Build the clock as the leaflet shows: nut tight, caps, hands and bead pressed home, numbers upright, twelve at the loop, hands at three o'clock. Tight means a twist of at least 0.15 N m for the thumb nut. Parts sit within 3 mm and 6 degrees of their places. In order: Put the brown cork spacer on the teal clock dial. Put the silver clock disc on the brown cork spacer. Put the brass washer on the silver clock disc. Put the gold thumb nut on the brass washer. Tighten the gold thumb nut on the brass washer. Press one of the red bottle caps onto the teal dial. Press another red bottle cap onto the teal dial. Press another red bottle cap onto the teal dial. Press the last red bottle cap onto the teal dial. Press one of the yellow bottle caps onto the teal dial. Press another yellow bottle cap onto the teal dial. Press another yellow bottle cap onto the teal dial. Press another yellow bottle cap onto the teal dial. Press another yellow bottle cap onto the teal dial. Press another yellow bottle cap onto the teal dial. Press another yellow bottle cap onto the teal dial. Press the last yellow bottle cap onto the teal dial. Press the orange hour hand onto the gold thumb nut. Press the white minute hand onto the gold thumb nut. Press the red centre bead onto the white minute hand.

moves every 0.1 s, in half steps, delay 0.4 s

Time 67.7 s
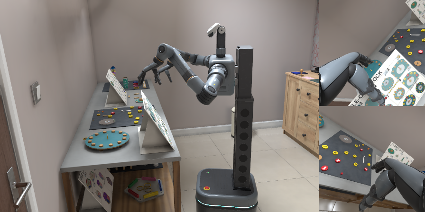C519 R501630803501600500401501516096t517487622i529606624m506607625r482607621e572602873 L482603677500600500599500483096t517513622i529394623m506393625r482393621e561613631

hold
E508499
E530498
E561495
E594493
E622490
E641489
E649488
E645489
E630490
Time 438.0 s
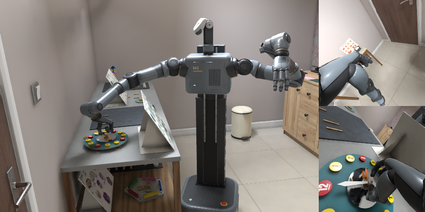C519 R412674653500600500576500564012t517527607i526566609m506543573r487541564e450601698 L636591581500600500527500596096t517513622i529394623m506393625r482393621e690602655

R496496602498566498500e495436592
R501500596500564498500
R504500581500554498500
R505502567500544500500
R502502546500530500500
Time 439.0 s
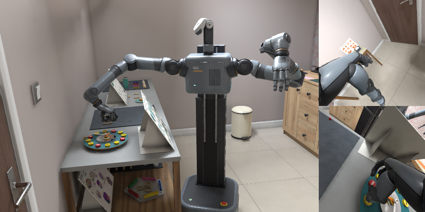C519 R411669689500600500599500487014t517525607i526568609m506543574r487540567e449577730 L636591582500600500527500596096t517513622i529394623m506393625r482393621e690602655

hold
Re501508508
R502502500e501514514
R502502502e503516518
R500500500e502522520
Re502526520
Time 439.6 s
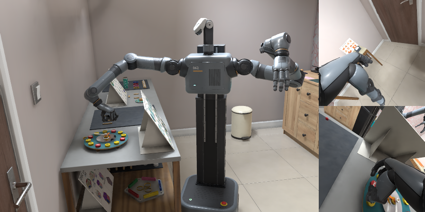C519 R411669690501600499599499486014t517525607i526568609m506543574r487540567e449577731 L636591581500600500527500596096t517513622i529394623m506393625r482393621e690602656

Re502528520
Re506534525
Re506546529
R502502500e506552523
Re510556523
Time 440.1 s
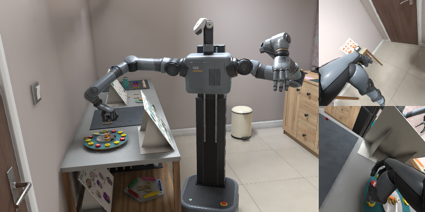C519 R411669690501600500599499486014t517525607i526568609m506543574r487540567e449582735 L636591581500600500527500596096t517513622i529394623m506393625r482393621e690602656

Re513562519
Re515568513
Re516568505
Re514560499
hold
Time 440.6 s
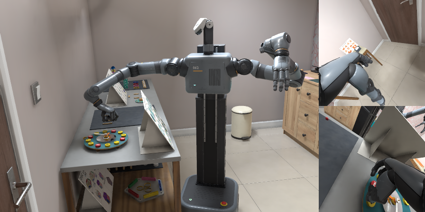C519 R411669690501600499599499486014t517525607i526568609m506543574r487540567e451594741 L636591581500600500527500596096t517513622i529394623m506393625r482393621e690602656

hold
hold
R503496512500504500500e503488514
R508494529500510500500e505470535
R516494555500520500500e513452561
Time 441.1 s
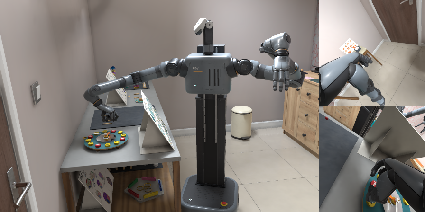C519 R411669690501600499599499486014t517525607i526568609m506543574r487540567e454609743 L636591581500600500527500596096t517513622i529394623m506393625r482393621e690602655

R524498578500528500500e530460583
R534502599500532500500e551480598
R544504610500536498500e572504604
R549506614500536498500e586512601
R553508612500534500500e595522590
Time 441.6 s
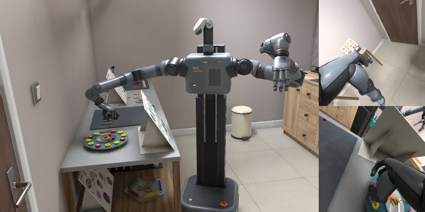C519 R414668699500600500597499475014t517525607i526568609m506543574r487540567e458601755 L636591581500600500527500596096t517513622i529394623m506393625r482393621e690602656

R560510609500532500500e604536576
R566512603502530498500e614546561
R572514600502526498500e613540547
R577516596500524498500e617534537
R581516593500522498500e618526527
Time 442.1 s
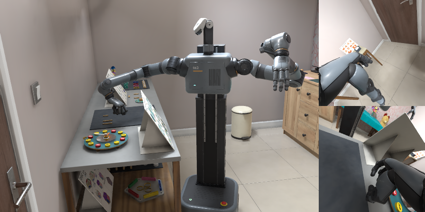C519 R426669728500600499584500446014t517525607i526568609m506543574r487540567e481605780 L636591581500600500527500596096t517513622i529394623m506393625r482393621e690602655

R586516585500518498500e615526513
R590518581500516500500e614522503
R594520578502514498500e613514497
R597520572502510498500e605516486
R595520564500508498500e598522474
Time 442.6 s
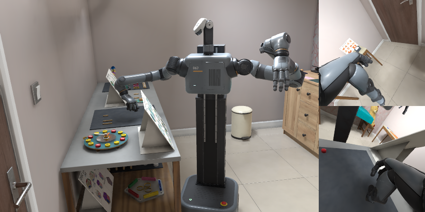C519 R444672751500600499571499429014t517525607i526568609m506543574r487540567e507613789 L636591582500600500527500596096t517513622i529394623m506393625r482393621e690602655

R582520551e581522470
R565520537500502498500e560516473
R542516525e538510481
R523512514
R510508505
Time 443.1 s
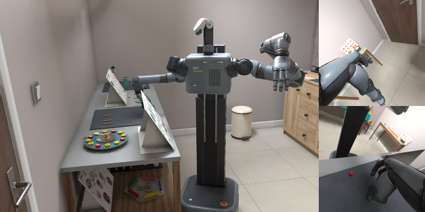C519 R469677772500600500562500421014t517525607i526568609m506543574r487540567e537618786 L636591582500600500527500596096t517513622i529394623m506393625r482393621e690602655

R504504502
hold
hold
hold
hold
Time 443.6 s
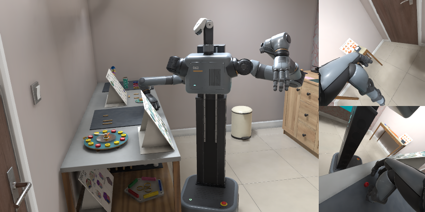C519 R479681778500600500561499421014t517525607i526568609m506543574r487540567e546621782 L636591581500600500527500596096t517513622i529394623m506393625r482393621e690602656

hold
R498502500500502502500
R498506502
R500510502
R500512502502500500500
R498512500
R498512500
R500512500e498496504
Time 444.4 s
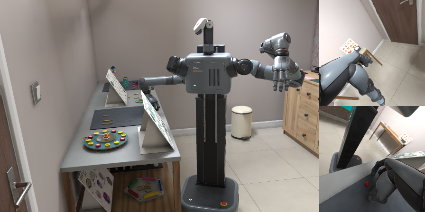C519 R479681778500600500560500420014t517525607i526568609m506543574r487540567e546621782 L636591581500600500527500596096t517513622i529394623m506393625r482393621e690602656

R500512500e500494504
R500510500t501503500i500497500
R500510500i500497499
R500508500t500500501i500499500
R500506500t500501500i500498500
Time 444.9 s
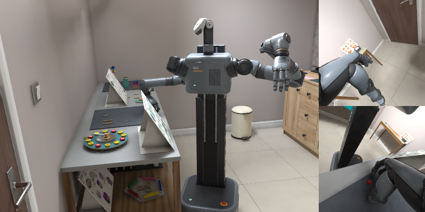C519 R479685778500600501560501420014t517525607i526568609m506543574r487540567e545621782 L636591581500600500527500596096t517513622i529394623m506393625r482393621e690602656

R500504498t501506498i500493498m500500498r500500498
R500504498t500501500i500500501m500500501r500500501
R500504500t501505499i500496499m500500499r500500499
Rt499498501i500503501m500500501r500500501
R500500500i500502501
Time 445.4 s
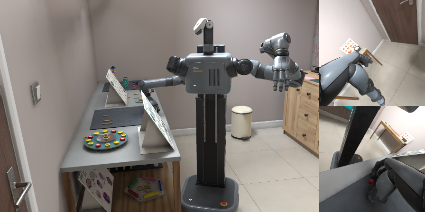C519 R479687778500600501560501420012t517526608i526565608m506543574r487540567e545621782 L636591581500600500527500596096t517513622i529394623m506393625r482393621e690602656

Ri500503501m500500501
Ri500503501
hold
Ri500502501
Ri500502501
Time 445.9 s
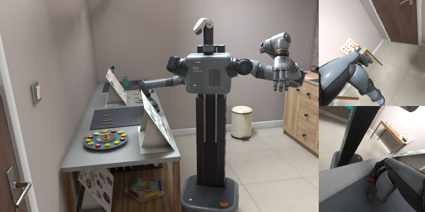C519 R479688778500600501560501420008t517529607i525563608m506543574r487540566e545622782 L636591581500600500527500596096t517513622i529394623m506393625r482393621e690602656

hold
R500498500
R500496500
hold
Ri500499500
hold
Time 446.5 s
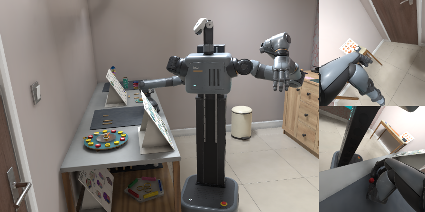C519 R479687778500600501560501420009t517528607i526565609m506543575r487540567e545621782 L636591581500600500527500596096t517513622i529394623m506393625r482393621e690602656

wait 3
R502500498t500502500i499497499
Rt500504500i499495499
Ri499495500
Rt500503500i499495500
Ri499495500
Rt500502500i499495500
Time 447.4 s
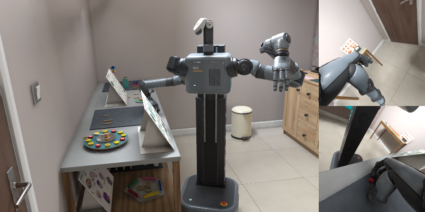C519 R479687778500600500560501420008t517529607i525564609m506543575r487540567e545621782 L636591581500600500527500596096t517513622i529394623m506393625r482393621e690602656

Rt501500499i500498499
Rt501506497i499494496m500500498r500500498
R500500500t502512494i499489492m500500497r500500497
Rt502514493i499488492
R500498500t503515494i499487492m500500497r500500497
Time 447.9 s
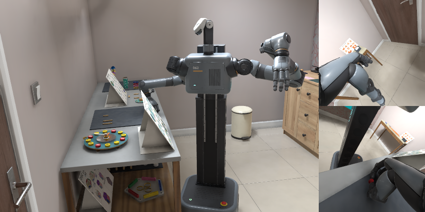C519 R479687778500600501560501420002t517532608i525557609m506543575r487540567e545621782 L636591581500600500527500596096t517513622i529394623m506393625r482393621e690602656

R500494500i499486492m500500497r500500497
R500490500m500500497
R500484500m500500497r500500497
R500480500e504500498
R500480500m500500497r500500497e504502496
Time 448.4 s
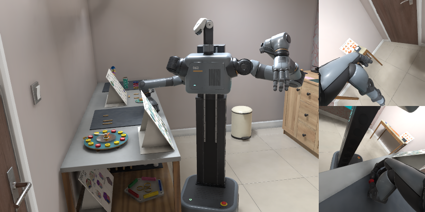C519 R479687778500600501560501420001t516533606i525556608m506544572r487540563e546621782 L636591581500600500527500596096t517513622i529394623m506393625r482393621e690602656

R500484500e502500498
R500490500m500500497r500501498
hold
hold
Rm500501499r500501499
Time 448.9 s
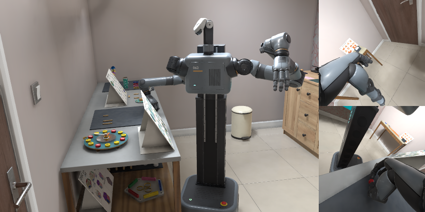C519 R479683778499600501560501420000t516533607i525556609m506544567r487540559e546621782 L636591581500600500527500596096t517513622i529394623m506393625r482393621e690602656

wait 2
R490494493
R479488482500504500500
R459484463500508500500e473502510
R440484443500510500500e457508511
R426484424498512500500
